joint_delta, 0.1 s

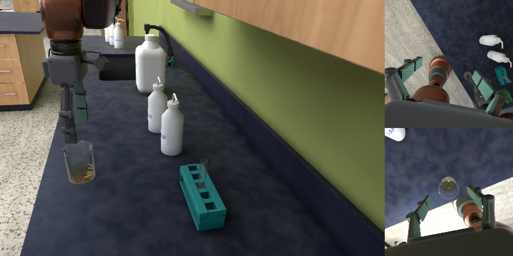R joints 117 88 -123 125 -76 66 -77, 376 -295 160, -1 -1 -100, -82 -58 1, 104. L joints 123 31 -83 71 123 -97 66, 588 -35 417, 0 0 -100, 0 -100 0, 138. Torso joints 483. Camera -41 -828 508, 79 40 -47, 49 -87 7

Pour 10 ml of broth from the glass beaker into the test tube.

R459485509500472469562500 L500501500501500500501500
